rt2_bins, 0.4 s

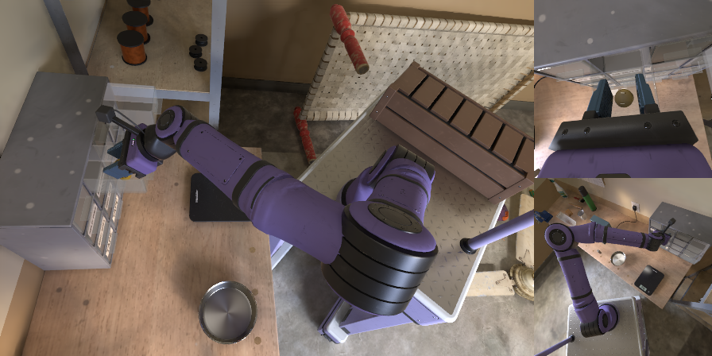R 688 -563 287, 54 -54 -65, -71 -70 0, 38. Camera 830 -149 896, -49 -22 -84, -64 75 18

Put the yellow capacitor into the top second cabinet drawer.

0 124 133 149 128 128 128 152
